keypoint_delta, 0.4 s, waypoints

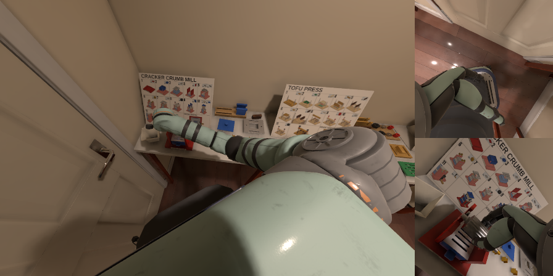R -161 570 428, 0 100 0, 11 0 99, 29, tips 13 18 104, 17 60 105, 3 60 106. L -260 944 -20, 34 51 79, 25 -86 44, 81, tips 13 10 103, 18 -89 104, 3 -90 105. Base. Head -29 57. Camera 1562, 0 84 54, 100 0 0

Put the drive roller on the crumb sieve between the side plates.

R497507501507499511503500482t503534486i500478493m500487495 L500500500500500500500500500t500500500 B500500500
